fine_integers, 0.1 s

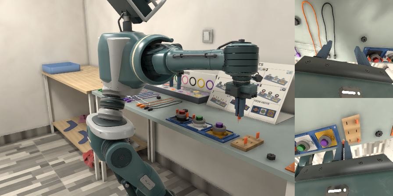R 361 -321 120, 1 -1 -100, 18 -98 1, 5. L 381 198 130, -1 0 -100, 1 -100 0, 70. Base. Camera -372 -1037 456, 41 87 -26, 90 -43 -3
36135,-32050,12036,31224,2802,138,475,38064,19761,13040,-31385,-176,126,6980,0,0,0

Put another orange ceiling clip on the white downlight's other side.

35138,-27015,12537,31275,2945,-22,0,38099,19752,13040,-31387,-174,125,6980,17,7,4
